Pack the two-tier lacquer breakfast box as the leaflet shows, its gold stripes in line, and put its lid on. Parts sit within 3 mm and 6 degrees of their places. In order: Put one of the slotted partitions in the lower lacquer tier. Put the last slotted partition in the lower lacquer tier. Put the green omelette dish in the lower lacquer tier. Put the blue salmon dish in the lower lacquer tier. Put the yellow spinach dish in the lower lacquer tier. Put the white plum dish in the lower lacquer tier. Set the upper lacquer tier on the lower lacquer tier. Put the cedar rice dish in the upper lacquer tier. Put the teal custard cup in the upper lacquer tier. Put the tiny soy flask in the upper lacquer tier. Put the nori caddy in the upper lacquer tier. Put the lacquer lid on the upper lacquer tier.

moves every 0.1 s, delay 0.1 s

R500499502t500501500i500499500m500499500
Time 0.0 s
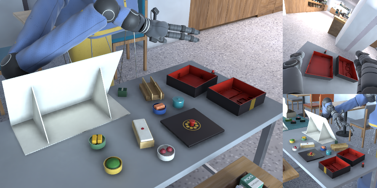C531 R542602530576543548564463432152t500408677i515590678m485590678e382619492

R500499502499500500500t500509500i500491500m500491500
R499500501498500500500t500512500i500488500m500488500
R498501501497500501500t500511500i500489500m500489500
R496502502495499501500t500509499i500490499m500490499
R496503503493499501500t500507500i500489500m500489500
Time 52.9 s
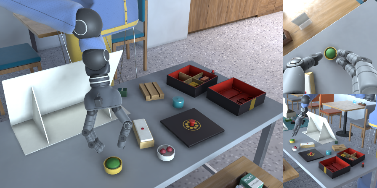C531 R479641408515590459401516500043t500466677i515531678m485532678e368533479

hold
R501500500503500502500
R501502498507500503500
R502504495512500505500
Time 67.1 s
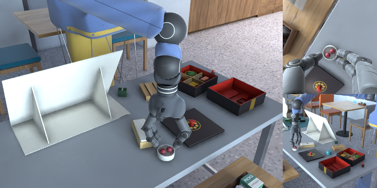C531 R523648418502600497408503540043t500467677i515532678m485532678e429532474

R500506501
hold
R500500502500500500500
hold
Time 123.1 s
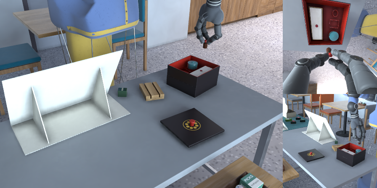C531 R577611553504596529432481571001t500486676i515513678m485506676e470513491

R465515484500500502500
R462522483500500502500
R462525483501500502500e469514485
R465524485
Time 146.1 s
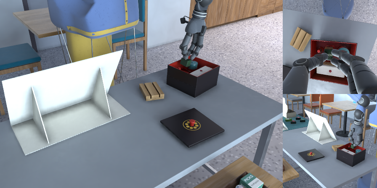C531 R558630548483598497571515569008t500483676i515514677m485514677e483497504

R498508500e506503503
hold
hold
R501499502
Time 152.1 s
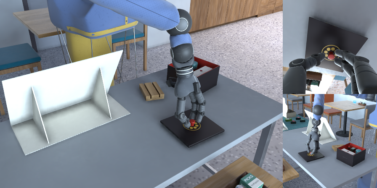C531 R550654456519597482569500573027t500475676i515524678m485524678e434526476

R499500501t500504500i500495500m500495500
Rt500504500i500496500m500495500
Rt500504500i500496500m500495500
Rt500504500i500496500m500495500
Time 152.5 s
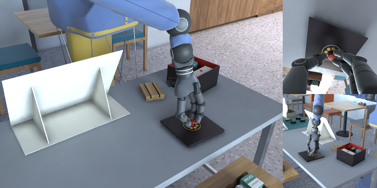C531 R550654456519597482569500573016t500480676i515519678m485518678e434526476

Rt500504500i500496500m500495500
Rt500504500i500496500m500499500
Rt500504498i500497499m500496498
Rt500513494i500490496m500489495
Rt500522489i500483493m500482492
Rt500523488i500482492m500481492
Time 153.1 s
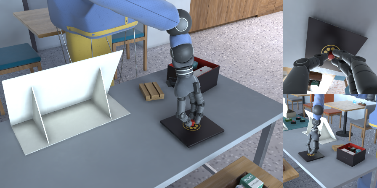C531 R550654456519597482569500573010t500484676i515517678m485515678e434526476

Rt500523489i500482493
hold
Rt500522489
hold
R500498501
R500493501
R500485503t500520491i500483494m500484494
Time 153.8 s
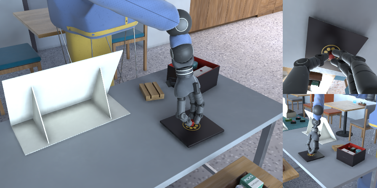C531 R550654456519597482569500573006t500485675i515516677m485513677e434526476

R497475509t500516493i500487495m500488495
R493467517500499500500
R488465529500498500500t500519491i500485494m500486494e485482502
R484466538500497500500t500521489i500483492m500484493e483479503
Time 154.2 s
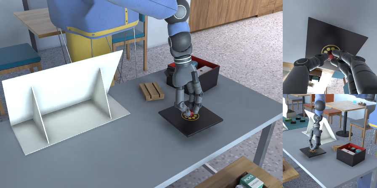C531 R547643461519596482568500573007t500485676i515515677m485513677e430521476

R482467542500497501500t500522489i500482492m500483493
R482467543501497501500t500523489i500481492
R483470543501497501500
R484473543501497501500e489484504
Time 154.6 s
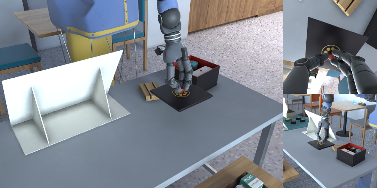C531 R539629479520596483564500576006t500485675i515515677m485513677e421512478

R487477546501497501500e494485504
R491482548501496500500e499489504
R494488550501496500500e506492504
R496493552500497501500e513493503
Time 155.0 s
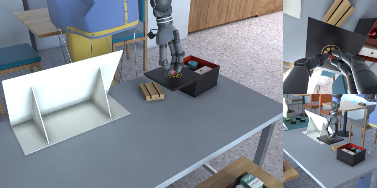C531 R534621499522596484560500580006t500485676i515515677m485513677e418505480

R499499554500497501500e521496503
R502504554501496501500e526497504
R502506554501496500500e528497505
R502505550501497500500
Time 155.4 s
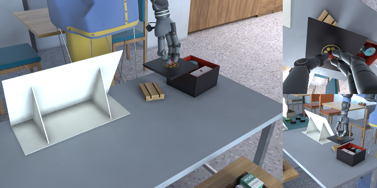C531 R534622522522596485556501583006t500485676i515515677m485513677e428502482

R502503538501497500500
R501501524
R500499512
hold
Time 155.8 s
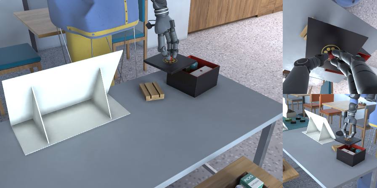C531 R535624536522596486553500585006t500485676i515515677m485513677e439500484

hold
hold
hold
hold
hold
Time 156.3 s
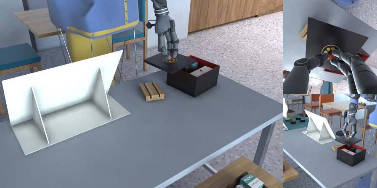C531 R535624537522597486553500585006t500485676i515515677m485513677e439500484

hold
R508499503
R517499504500500501500
R530500506499500502500e531498509
R540501507499500502500e541498514
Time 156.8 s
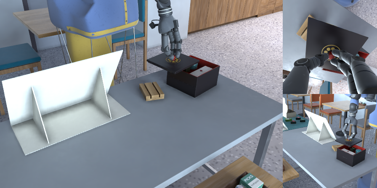C531 R540624537521597486553500585006t500485676i515515677m485513677e443501485

R544501508499501502500
R542501508499501502500
R531500506
R519499504500500501500
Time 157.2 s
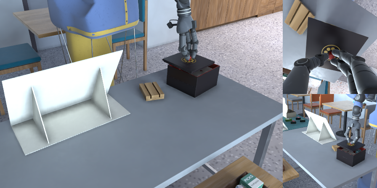C531 R559625540517597485554503584006t500485676i515515677m485513677e462500492

R509502502
R505505501
R503504501
R502501501
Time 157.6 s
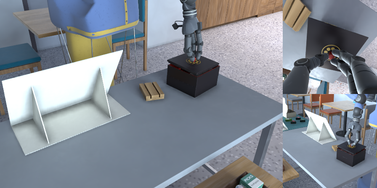C531 R563627540517598485554503584006t500485676i515515677m485513677e468502494

R504499502e503499502
R506499502499500499500
R504500501499500498500
R501503501500500497500
